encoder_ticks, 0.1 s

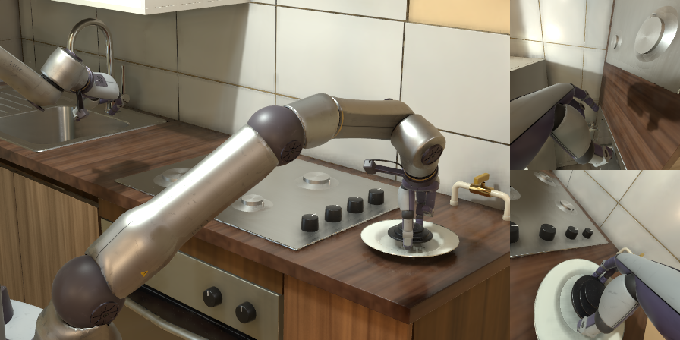R joints 12 43 55 6 49 -45, 660 -401 24, 1 0 -100, 92 40 1, 80, tips 16 4 137, 27 101 138, 6 100 138, -11 28 71. L joints 7 9 122 -126 34 66, 554 411 152, 25 69 -67, -96 24 -11, 42, tips 16 -7 137, 26 -94 138, 6 -36 98, -11 -31 88. Camera -714 -1162 654, 73 61 -31, 65 -76 0
2187,2533,2670,2115,2604,1540,80,16,4,137,27,101,138,6,100,138,-11,28,71,2124,2155,3438,613,2435,2800,42,16,-7,137,26,-94,138,6,-36,98,-11,-31,88

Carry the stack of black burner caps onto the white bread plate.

2189,2534,2678,2117,2595,1536,65,18,22,137,26,92,139,5,91,137,-11,28,71,2124,2155,3438,612,2435,2800,41,16,-6,137,27,-94,138,5,-36,98,-11,-31,88
